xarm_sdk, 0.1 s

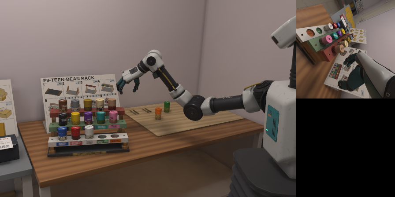R 607 -516 237, 17 -44 -88, 93 36 0, 56, tips 15 11 124, 24 82 125, 6 82 126, -10 40 66, -22 39 60. Base. Camera 542 892 612, -3 -96 -28, -100 2 4
arm.set_servo_cartesian([607.0, -516.3, 237.2, -180.0, 28.2, 111.0])
arm.set_gripper_position(493)
arm.move_thumb(14.8, 11.3, 124.4)
arm.move_index(23.8, 81.8, 125.1)
arm.move_middle(6.2, 82.3, 125.5)
arm.move_ring(-9.9, 40.0, 65.9)
arm.move_little(-21.6, 38.6, 59.7)
base.move(0.0, 0.0, 0.0)

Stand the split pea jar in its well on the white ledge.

arm.set_servo_cartesian([573.0, -564.4, 237.1, -180.0, 28.1, 103.3])
arm.set_gripper_position(496)
arm.move_thumb(14.9, 11.8, 124.3)
arm.move_index(23.8, 82.0, 125.1)
arm.move_middle(6.1, 82.4, 125.5)
arm.move_ring(-9.9, 40.1, 66.0)
arm.move_little(-21.4, 38.6, 59.7)
